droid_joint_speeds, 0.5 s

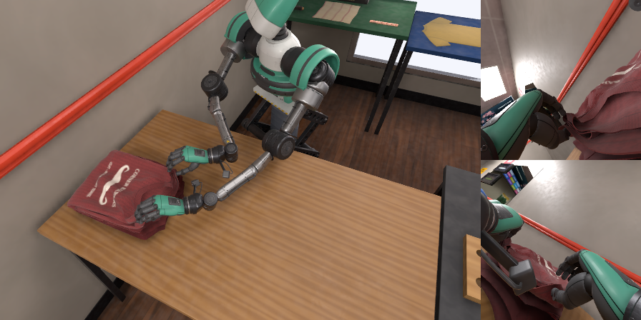R joints 74 -16 -92 52 -20 -98 103, 636 87 899, 70 -37 -61, 53 -31 79, 25, tips 15 27 124, 21 66 126, 4 66 125, -12 67 122, -27 69 110. L joints 57 11 -10 40 125 -27 -118, 814 195 897, 82 -26 -51, -43 29 -85, 24, tips 15 -27 124, 21 -66 126, 4 -66 125, -12 -67 122, -27 -69 109. Torso joints 213. Base. Camera 871 821 1746, -40 -54 -74, -79 62 -3

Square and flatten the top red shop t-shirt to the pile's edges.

[0.01, -0.01, 0.01, -0.01, 0.00, -0.01, -0.01, 0.74, 0.000, 0.000, 0.000, 0.000, 0.000, 0.000, 0.000, 0.000, 0.000, 0.000, 0.000, 0.000, 0.000, 0.000, 0.000, -0.01, 0.00, 0.00, 0.02, 0.00, 0.00, 0.01, 0.75, 0.000, 0.000, 0.000, 0.000, 0.000, 0.000, 0.000, 0.000, 0.000, 0.000, 0.000, 0.000, 0.000, 0.000, 0.000, 0.000, 0.000, 0.000, 0.000]
